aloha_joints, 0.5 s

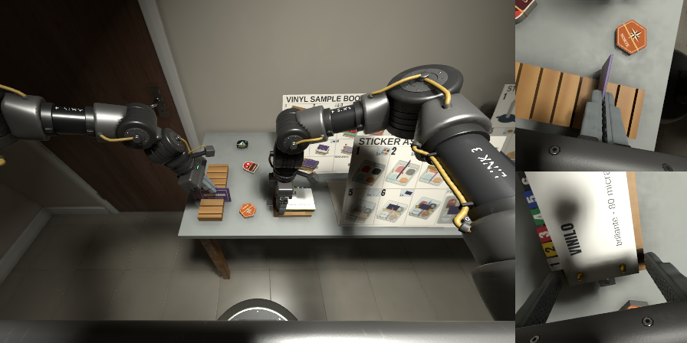R joints 94 9 -115 97 -65 1 -93, 495 -78 45, 1 1 -100, -100 0 -1, 99. L joints 98 36 -118 109 -42 7 73, 498 151 88, 0 -42 -91, -100 -1 0, 2. Torso joints 776. Base. Head 0 50. Camera 127 0 617, 64 0 -77, 0 -100 0
[1.714, 0.627, -2.061, 1.901, -0.732, 0.116, 1.270, 0.02, 1.646, 0.150, -2.003, 1.691, -1.138, 0.014, -1.615, 0.90, 0.776, 0.000, 0.000, 0.000, 0.002, 0.872]

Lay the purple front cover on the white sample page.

[1.816, 0.643, -2.036, 1.948, -0.780, 0.184, 1.336, 0.00, 1.722, 0.204, -1.954, 1.988, -1.115, -0.204, -1.515, 0.90, 0.776, 0.000, 0.000, 0.000, 0.001, 0.872]
